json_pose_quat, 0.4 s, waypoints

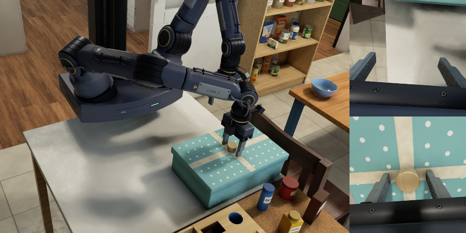R 525 181 127, 0 -1 -100, 100 4 0, 63. L 311 296 176, 1 0 -100, 1 -100 0, 110. Base. Camera 1202 -579 945, -66 48 -58, 53 84 10
{"right": {"position": [0.525, 0.181, 0.127], "rotation": [0.003, 0.692, 0.722, -0.003], "gripper": 0.063}, "left": {"position": [0.311, 0.296, 0.176], "rotation": [0.000, -1.000, -0.004, -0.003], "gripper": 0.110}, "base": [0.000, 0.000, 0.000]}

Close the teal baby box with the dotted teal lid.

{"right": {"position": [0.524, 0.180, 0.142], "rotation": [0.001, 0.692, 0.722, -0.001], "gripper": 0.067}, "left": {"position": [0.311, 0.297, 0.176]}}
